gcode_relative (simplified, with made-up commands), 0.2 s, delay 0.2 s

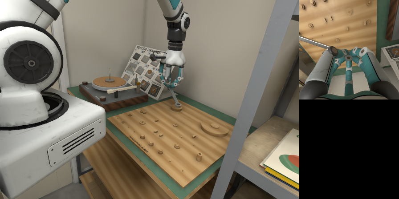R 600 -79 189, 0 0 -100, 100 3 0, 15, tips 0 -16 146, 14 -5 145, 9 12 145, -9 12 145, -16 -5 146. Base. Camera -91 -349 436, 81 43 -41, 50 -86 8

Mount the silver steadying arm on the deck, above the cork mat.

G91 G1 X15.6 Y33.5 Z11.7 A0.3 B0.0 C-13.1 S0.1
M100 (thumb) 0.0 0.0 -1.0
